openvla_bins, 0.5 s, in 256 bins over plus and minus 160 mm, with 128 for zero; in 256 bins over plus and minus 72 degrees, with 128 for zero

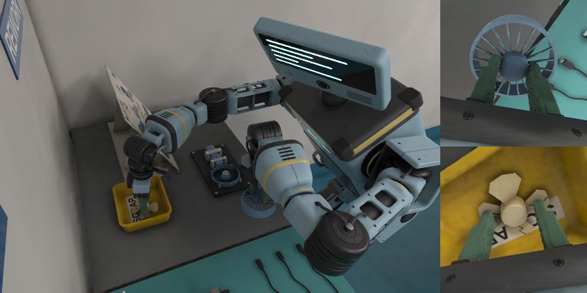R -237 180 1097, -6 82 57, 10 57 -81, 46. L 111 138 991, 1 79 61, 65 46 -60, 31. Base. Camera 1648, 0 -79 -62

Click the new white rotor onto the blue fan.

138 83 105 130 132 127 106 128 128 128 128 128 128 0 128 128 128
